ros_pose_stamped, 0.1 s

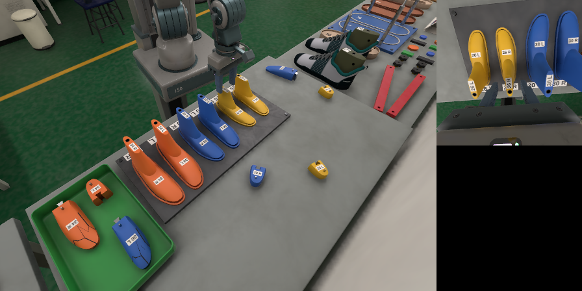R 365 24 103, -1 0 -100, 15 -99 0, 49. Base. Camera 830 -324 563, -49 33 -81, 57 82 -1
pose: {position: {x: 0.3646, y: 0.0237, z: 0.1029}, orientation: {x: 0.997, y: 0.078, z: -0.004, w: 0.001}}
gripper: {position: 0.0489}
base: {forward: 0.0000, left: 0.0000, turn_left: 0.000}

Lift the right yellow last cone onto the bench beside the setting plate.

pose: {position: {x: 0.3636, y: 0.0240, z: 0.0818}, orientation: {x: 0.997, y: 0.078, z: -0.004, w: 0.001}}
base: {forward: 0.0002, left: 0.0000, turn_left: 0.000}
